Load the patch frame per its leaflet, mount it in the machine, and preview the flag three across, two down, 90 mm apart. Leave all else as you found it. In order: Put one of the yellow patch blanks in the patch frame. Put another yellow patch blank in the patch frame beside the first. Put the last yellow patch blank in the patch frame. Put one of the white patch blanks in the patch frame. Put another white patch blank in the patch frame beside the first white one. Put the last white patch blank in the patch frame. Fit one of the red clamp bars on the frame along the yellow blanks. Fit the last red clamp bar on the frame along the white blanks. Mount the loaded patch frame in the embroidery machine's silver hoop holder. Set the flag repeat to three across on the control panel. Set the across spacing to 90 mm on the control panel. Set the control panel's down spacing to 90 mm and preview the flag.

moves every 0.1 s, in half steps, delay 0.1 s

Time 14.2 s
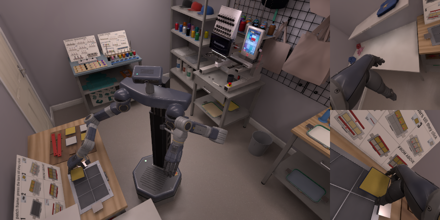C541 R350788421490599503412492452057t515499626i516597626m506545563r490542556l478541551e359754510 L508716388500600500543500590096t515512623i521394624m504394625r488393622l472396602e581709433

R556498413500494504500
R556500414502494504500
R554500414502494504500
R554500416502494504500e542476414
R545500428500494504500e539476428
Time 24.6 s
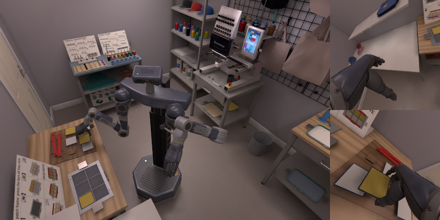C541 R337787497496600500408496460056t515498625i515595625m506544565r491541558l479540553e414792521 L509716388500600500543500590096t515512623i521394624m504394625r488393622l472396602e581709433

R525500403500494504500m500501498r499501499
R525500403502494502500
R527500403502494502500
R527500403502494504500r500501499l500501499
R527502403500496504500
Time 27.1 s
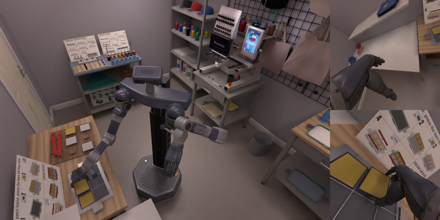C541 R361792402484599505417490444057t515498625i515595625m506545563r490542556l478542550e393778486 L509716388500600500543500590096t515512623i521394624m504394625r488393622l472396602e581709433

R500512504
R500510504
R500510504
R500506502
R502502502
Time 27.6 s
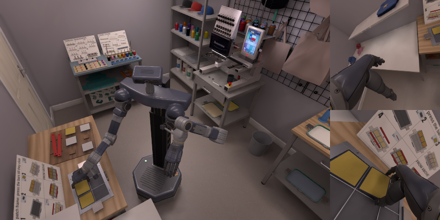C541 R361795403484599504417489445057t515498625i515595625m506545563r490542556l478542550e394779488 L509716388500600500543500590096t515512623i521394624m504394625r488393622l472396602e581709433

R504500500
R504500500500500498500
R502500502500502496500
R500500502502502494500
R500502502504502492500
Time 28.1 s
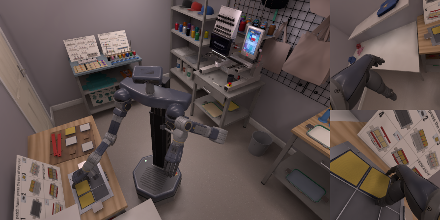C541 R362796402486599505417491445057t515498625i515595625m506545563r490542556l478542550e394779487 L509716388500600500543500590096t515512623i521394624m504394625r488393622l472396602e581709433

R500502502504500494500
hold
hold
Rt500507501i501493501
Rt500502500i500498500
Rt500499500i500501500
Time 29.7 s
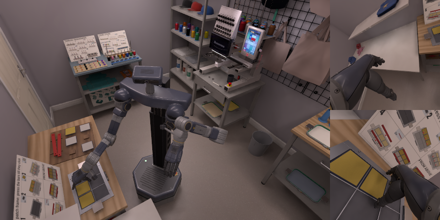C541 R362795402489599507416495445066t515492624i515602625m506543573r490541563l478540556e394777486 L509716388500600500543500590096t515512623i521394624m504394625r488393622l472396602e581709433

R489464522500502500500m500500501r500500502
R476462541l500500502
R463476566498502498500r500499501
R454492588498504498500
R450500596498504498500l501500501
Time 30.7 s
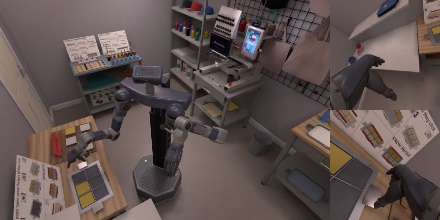C541 R341788442492600505413495450066t515492624i515602625m506544574r490540566l479539560e396786507 L509716388500600500543500590096t515512623i521394624m504394625r488393622l472396602e581709433

R450500592498504500500e508510538
R450500592498504500500e506506534
R450500594498504498500
R450500594498504498500
R450498594498504498500
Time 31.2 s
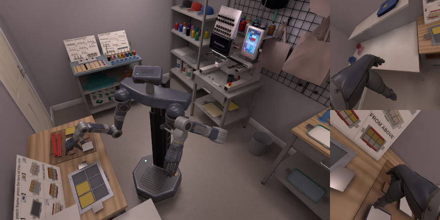C541 R327788468494600503412496453066t515492624i515602625m506544574r490540566l479539560e398788516 L509716388500600500543500590096t515512623i521394624m504394625r488393622l472396602e581709433

R450500594498504498500
R450500594
R450500594498504500500
R450498594498504498500
R450500592498504498500
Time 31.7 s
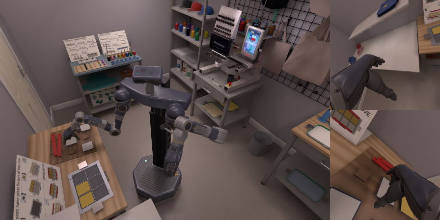C541 R313788493496600501410497456066t515492624i515602625m506544574r490540566l479539560e395787521 L508716388500600500543500590096t515512623i521394624m504394625r488393622l472396602e581709433

R450500592498504500500
R452498594498504500500
R452498594498504498500e466480532
R452500590498504498500
R458500580
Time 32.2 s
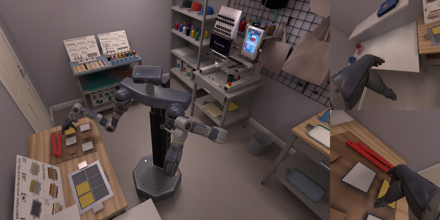C541 R300788517497600499409497459066t515492624i515602625m506544574r490540566l479539560e388783527 L508716388500600500543500590096t515512623i521394624m504394625r488393622l472396602e581709433

R467500565500502500500
R478506545500504500500
R487510527
R493510514
R500506506
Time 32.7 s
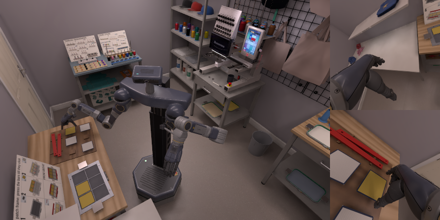C541 R293790530498600499408498461066t515492624i515602625m506544574r490540566l479539560e382779532 L508716388500600500543500590096t515512623i521394624m504394625r488393622l472396602e581709433

R502504502
hold
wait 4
R502500500
hold
hold
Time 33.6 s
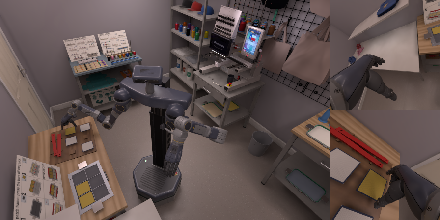C541 R293791530498600499408497461066t515492624i515602625m506544574r490540566l479539560e382779532 L508716388500600500543500590096t515512623i521394624m504394625r488393622l472396602e581709433

hold
R504510502
R506522502
R504522502
R502516502
R502508502
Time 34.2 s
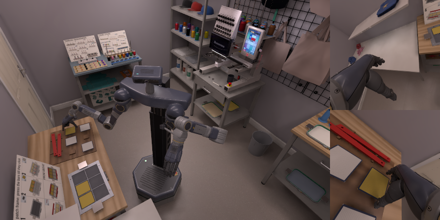C541 R294795530498600499408497461066t515492624i515602625m506544574r490540566l479539560e384780531 L508716388500600500543500590096t515512623i521394624m504394625r488393622l472396602e581709433

hold
hold
Rt500504500i500496500
Rt500505500
Rt500505500i500495500
Rt500504500i500495500
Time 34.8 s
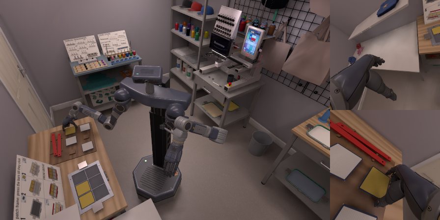C541 R294796530498600499408497461060t515495625i515598625m506544574r490540566l479539560e385781531 L508716388500600500543500590096t515512623i521394624m504394625r488393622l472396602e581709433

Rt500505500i500494500
Rt500503501i500497501
Rt500508501i500494501m500500498r500501498l500500498
Rt500510501i500491501m500500497r500500497l501500497
Rm500500497r500500497
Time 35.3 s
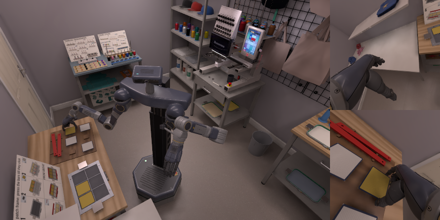C541 R294796530498600499408497461057t515498625i515595625m506544574r490540566l479539559e385781531 L508716388500600500543500590096t515512623i521394624m504394625r488393622l472396602e581709433

R502490500i501491501m500500497r500500497l501501497
R502478498m500500497r500500497
R506464490m500500497r500500497l500500498
R515456475500498502500m500500497r500500497l500500498
R531468443502496502500
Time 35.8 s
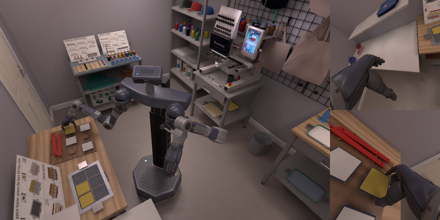C541 R295790528497600499408497461056t515499624i515595625m506544568r490540560l479539555e383780531 L508716388500600500543500590096t515512623i521394624m504394625r488393622l472396602e581709433

R546486418502496502500m500500497r500501497l500501498
R550496406502496502500
R550500404502496502500t501509501m500500497l500501498
R550502406502494504500
R550500408500494504500i500491501m500501498r499501499l500501499
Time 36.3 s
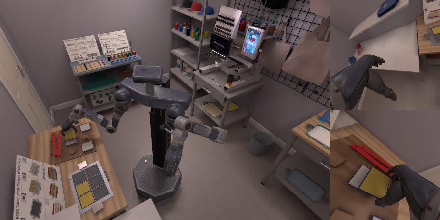C541 R305787507495600501409496458056t515499624i515595625m506544565r490541557l479541552e390785524 L508716388500600500543500590096t515512623i521394624m504394625r488393622l472396602e581709433

R550500406500496502500
R550500406502496502500
R550500406502494502500r500502499e517506489
R550502406502494502500
R548500408502494502500
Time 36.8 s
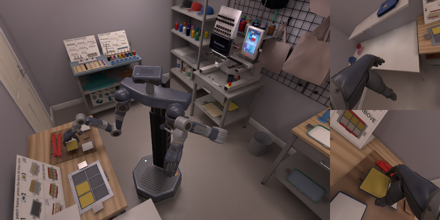C541 R321788478491600502412493453056t515498624i515595625m506545563r490543556l478542551e399788518 L508716388500600500543500590096t515512623i521394624m504394625r488393622l472396602e581709433

R550500406500494504500
R550500406500496504500
R550502406502496502500
R548500408502494502500
R548500408502494504500
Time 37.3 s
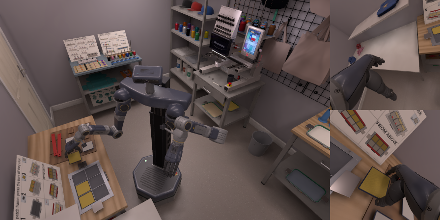C541 R334788451488599504415492449056t515498624i515595625m506545563r490543556l478542551e398787511 L509716388500600500543500590096t515512623i521394624m504394625r488393622l472396602e581709433

R548500406502496504500
R548500408500496502500
R544502422500496502500
R535504440500496502500e483486469
R522510459500496502500e489490481
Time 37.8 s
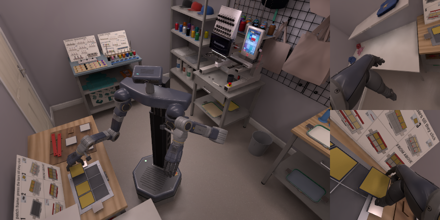C541 R347789426485599505417490445056t515498624i515595625m506545563r490543556l478542551e393784501 L509716388500600500543500590096t515512623i521394624m504394625r488393622l472396602e581709433

R511514476
R506512490
R502510498
R500506502500500500500
hold
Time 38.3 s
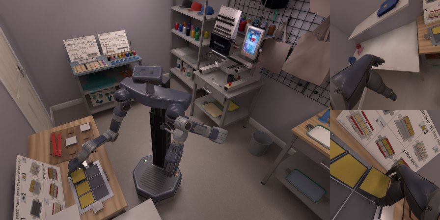C541 R349791421484599505418489444056t515498624i515595625m506545563r490543556l478542551e394784500 L509716388500600500543500590096t515512623i521394624m504394625r488393622l472396602e581709433

hold
hold
hold
R498498504
hold
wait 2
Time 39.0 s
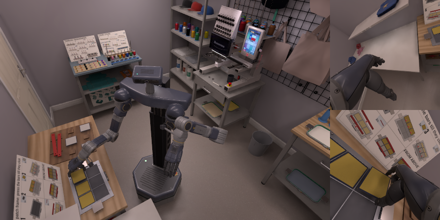C541 R349792421484599505418489444056t515498624i515595625m506545563r490543556l478542551e394784500 L509716388500600500543500590096t515512623i521394624m504394625r488393622l472396602e581709433

R500506504
R500510504
R498512502
R498512502
R500508502
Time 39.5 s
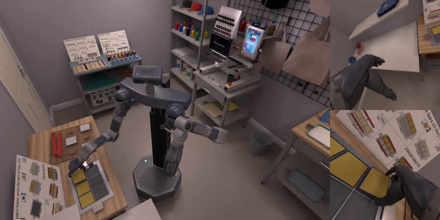C541 R349794421484599505418489444056t515498624i515595625m506545563r490543556l478542551e395784501 L509716388500600500543500590096t515512623i521394624m504394625r488393622l472396602e581709433

R502504502
R504502502502500500500
R504502502
R504500500
R506500500
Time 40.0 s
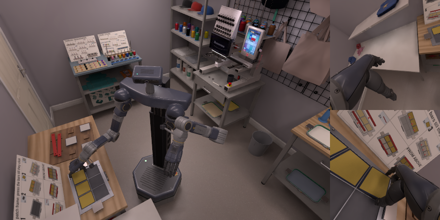C541 R350795421484599506418490444056t515498624i515595625m506545563r490543556l478542551e395785501 L509716388500600500543500590096t515512623i521394624m504394625r488393622l472396602e581709433

hold
hold
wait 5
Rt499504501i500495501
Rt500499500i500499500
Rt500498500i500501500
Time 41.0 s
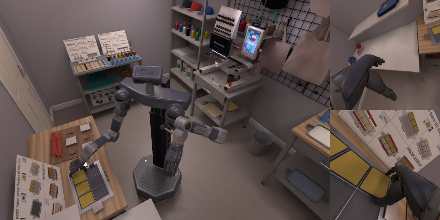C541 R350795421484599506418490444057t515498625i514596625m506545563r490543556l478542551e395785501 L509716388500600500543500590096t515512623i521394624m504394625r488393622l472396602e581709433

Rt500497500i500503500
Rt500497500i500504500
Rt500496500i500505500m500499503r500499502l500499501
Rt500497500m500499506r500496503l500499504
Ri501501500r500499505l500499503
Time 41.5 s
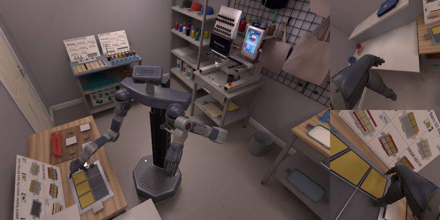C541 R350795421484599506418490444066t515492624i514602625m506544566r490541558l478541553e395785501 L509716388500600500543500590096t515512623i521394624m504394625r488393622l472396602e581709433

Rm500500506r500499503l501499505
Rm500500506r500501505l500500503
R500492502l500500503
R500480502r500501503l500500502
R499470512498502500500m500500501r500500502
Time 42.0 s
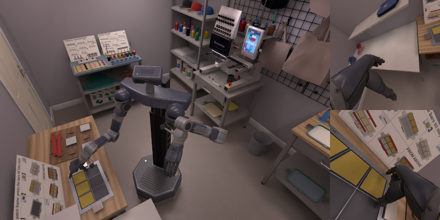C541 R350794421484599506418490444066t515492624i515602625m506544574r490541564l478540558e395784500 L509716388500600500543500590096t515512623i521394624m504394625r488393622l472396602e581709433

R497464530498502498500
R493470556498502496500r500499501l501499501
R492486580498504496500r500499501
R490498594496506496500
R488500596496506494500
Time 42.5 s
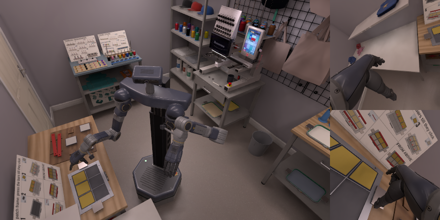C541 R349788435487599504416491447066t515492624i515602625m506543574r490540566l479539559e397786505 L509716388500600500544500590096t515512623i521394624m504394625r488393622l472396602e581709433

R490498596498504494500
R490500596498504494500
R490500596498504494500
R490500594498506494500
R490500596496506494500
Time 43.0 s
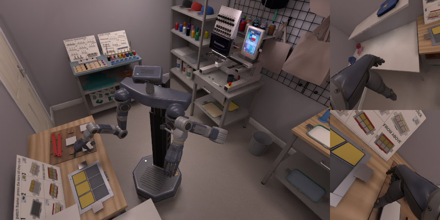C541 R346788461492600502413494451066t515492624i515602625m506543574r490540566l479539559e408791516 L509716388500600500543500590096t515512623i521394624m504394625r488393622l472396602e581709433

R490500596496504496500
R490500588498504496500
R493500574498504496500
R493504556498504496500
R496510538
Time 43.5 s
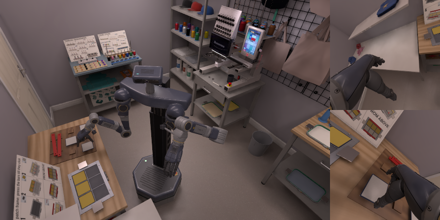C541 R344788485497600498411496455066t515492624i515602625m506543574r490540566l479539559e418793520 L509716388500600500543500590096t515512623i521394624m504394625r488393622l472396602e581709433

R499512522
R498508510
R498506504
hold
hold
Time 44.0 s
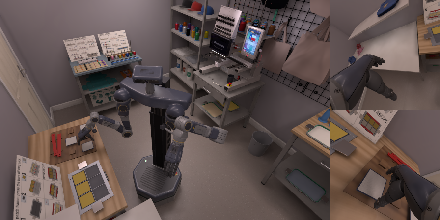C541 R344791488497600499411497455066t515492624i515602625m506543574r490540566l479539559e420793520 L509716388500600500543500590096t515512623i521394624m504394625r488393622l472396602e581709433

hold
R500514502
R500528500
R500526500
R502518502
R500510502
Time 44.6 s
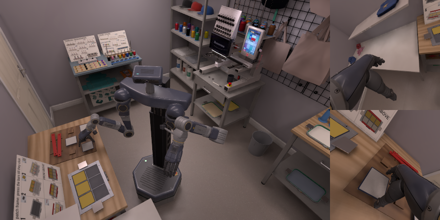C541 R344795488497600499411497455066t515492624i515602625m506543574r490540566l479539559e424793521 L509716388500600500543500590096t515512623i521394624m504394625r488393622l472396602e581709433

hold
hold
R500498502
Rt500504500i500494500
Rt500505500i500493500
Ri500494500
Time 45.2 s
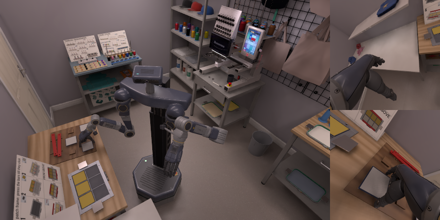C541 R344796488497600499411497455061t515495625i515598625m506543574r490540566l479539559e425793521 L509716388500600500543500590096t515512623i521394624m504394625r488393622l472396602e581709433

Rt500504500i500494500
Rt500503501i500495501
Rt500508501i500492501m500500498r500500498l500500498
R500498502t500510501i500491501m500500497r500500497
R500492502t500510501i500491501m500500497l501500497
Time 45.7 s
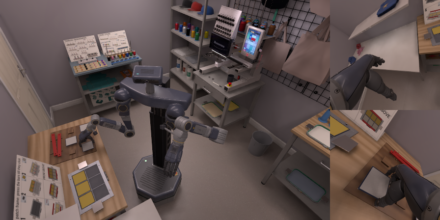C541 R344796488497600499411497455057t515497625i515594625m506544573r490540565l479539558e425793521 L509716388500600500543500590096t515512623i521394624m504394625r488393622l472396602e581709433

R502480500i500490501m500500497r500500497
R506466492m500500497r500500497l501501497
R513456479502500498500m500500497r500500497
R526468451
R541486426504498500500m500500497r500500497l500500498
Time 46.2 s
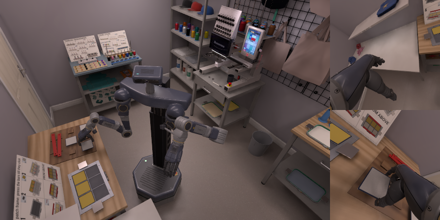C541 R346788484498600500411498455056t515497624i515594625m506544568r490540560l479540554e419793520 L509716388500600500543500590096t515512623i521394624m504394625r488393622l472396602e581709433

R548496412504496500500
R550498410504496500500e472496493
R548500412504498500500m500500497r499501498l500501498
R548502414504498498500
R548502412504496498500
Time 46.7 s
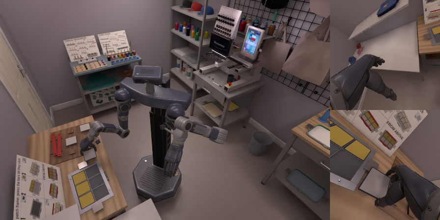C541 R359787459497600504412499453056t515497624i515593625m506544564r490541557l479540552e412792518 L509716388500600500543500590096t515512623i521394624m504394625r488393622l472396602e581709433

R548500412m500501499r500502499l500501499
R548500412502498500500
R548500414504498500500
R548500414504496498500
R548500412502496498500
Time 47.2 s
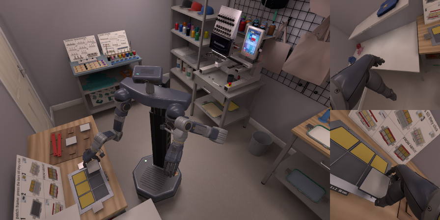C541 R373788434497600508413502451057t515497624i515593625m506545563r490543556l478542551e401788504 L509716388500600500543500590096t515512623i521394624m504394625r488393622l472396602e581709433

R548500412502498500500
R548500412504498500500
R548500414504496498500e493460428
R546500416502496498500
R539502428502498500500
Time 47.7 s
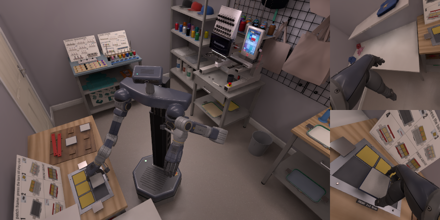C541 R387788407498599513415505448057t515497624i515593625m506545563r490543556l478542551e397776480 L509716388500600500543500590096t515512623i521394624m504394625r488393622l472396602e581709433

R533504441
R522510461500498500500
R511514478
R504512492
R500508500
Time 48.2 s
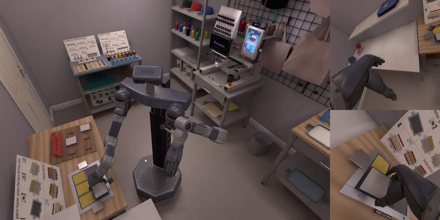C541 R393791396497599514415505447057t515497624i515593625m506545563r490543556l478542551e400771473 L509716388500600500543500590096t515512623i521394624m504394625r488393622l472396602e581709433

hold
hold
R500500502
hold
hold
Rt499509501i501491501
